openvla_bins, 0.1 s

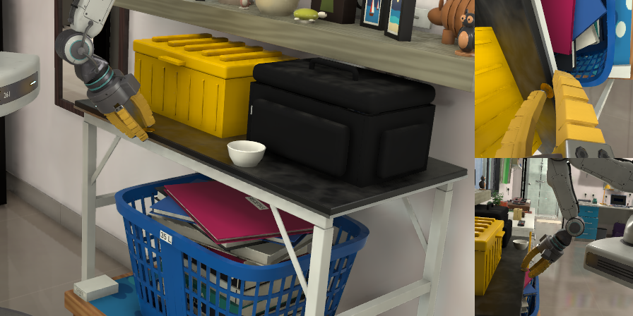R -206 -58 1725, 50 68 53, -61 71 -33, 26. Camera 1230, 7 -95 -30

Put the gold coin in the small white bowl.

129 128 129 134 132 119 63
